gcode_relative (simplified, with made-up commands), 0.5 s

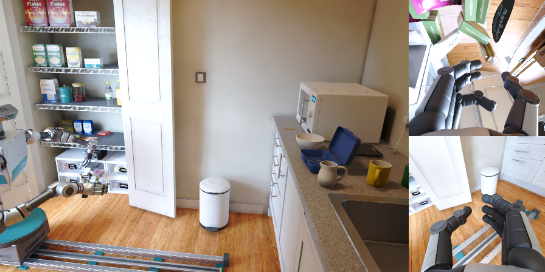R 684 -311 628, 76 56 -31, 59 -81 -1, 19, tips 0 -19 145, 23 18 146, 0 17 146, -23 18 147. L 376 698 335, -48 -10 -87, -28 -92 26, 39, tips 0 58 145, 23 -1 142, 0 1 140, -23 22 98. Base. Camera 915 -1962 1493, 21 92 -32, 98 -22 1

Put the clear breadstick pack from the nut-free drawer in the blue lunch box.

T1 G91 G1 X0.0 Y0.0 Z0.0 A0.0 B0.0 C0.0 S19.5
T2 G91 G1 X-3.8 Y-0.3 Z-18.6 A0.0 B0.0 C0.0 S39.5
